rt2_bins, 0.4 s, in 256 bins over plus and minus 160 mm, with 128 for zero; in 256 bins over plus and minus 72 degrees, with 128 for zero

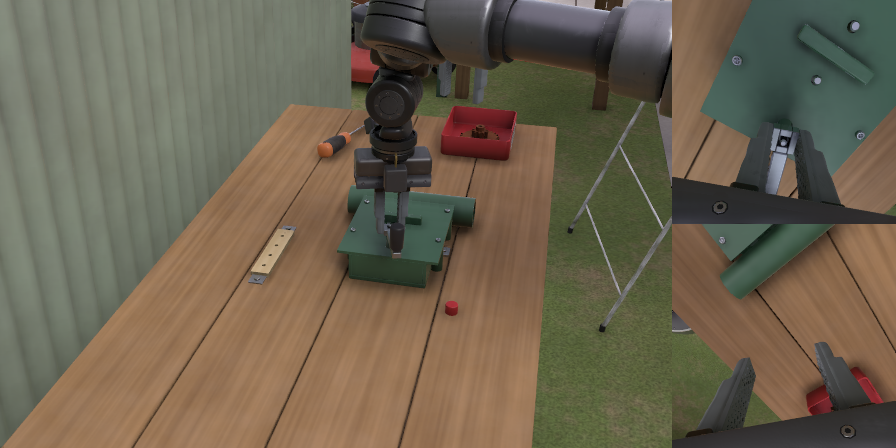R 521 -249 212, 0 0 -100, 97 -24 0, 54. L 541 29 89, 1 1 -100, -88 -48 -1, 21. Base. Camera 145 1076 721, 37 -79 -49, -91 -42 -1

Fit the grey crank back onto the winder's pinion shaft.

0 128 128 128 128 128 128 129 126 128 127 128 128 144 255 128 128 128
